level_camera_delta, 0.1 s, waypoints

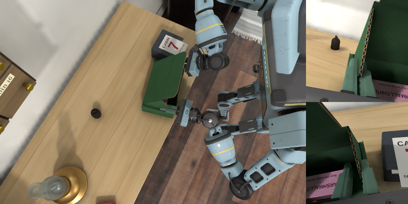R 103 962 478, -82 54 21, 25 0 97, 16. L 46 984 276, -96 6 28, 28 1 96, 3. Base. Camera 1104, 0 96 29, 100 0 0

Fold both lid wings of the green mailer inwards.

R525482492500499499499 L500507501500501497497 B500500500
